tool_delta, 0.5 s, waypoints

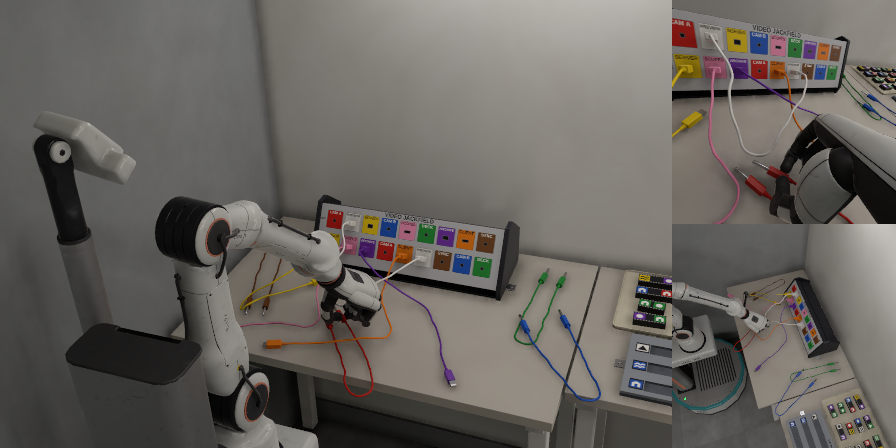R -63 1153 1563, -26 95 16, 89 17 43, 0, tips 25 52 155, 26 79 156, 9 64 89, -15 61 80, -31 60 73. Base. Camera 1178, -3 50 87, 100 7 0

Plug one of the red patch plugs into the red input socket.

R503496477500499500500t500508496i501492496m500500500r500500499l501500500 B500500500
